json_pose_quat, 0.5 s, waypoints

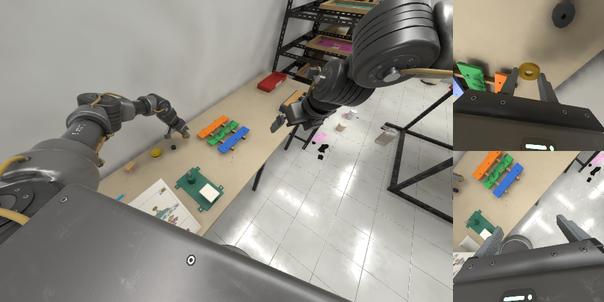R 534 -43 401, 41 19 -89, 54 -84 7, 110. L 648 486 66, 33 -8 -94, 25 97 0, 40. Base. Head 20 52. Camera 122 26 728, 58 21 -79, 34 -94 0
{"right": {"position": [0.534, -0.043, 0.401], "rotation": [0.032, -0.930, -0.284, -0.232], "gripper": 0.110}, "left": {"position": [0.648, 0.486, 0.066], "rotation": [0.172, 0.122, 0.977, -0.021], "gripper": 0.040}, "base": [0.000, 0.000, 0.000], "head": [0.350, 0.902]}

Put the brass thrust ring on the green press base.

{"right": {"position": [0.534, -0.043, 0.402]}, "left": {"position": [0.590, 0.316, 0.139], "rotation": [0.159, 0.323, 0.930, 0.073], "gripper": 0.030}, "head": [0.348, 0.902]}
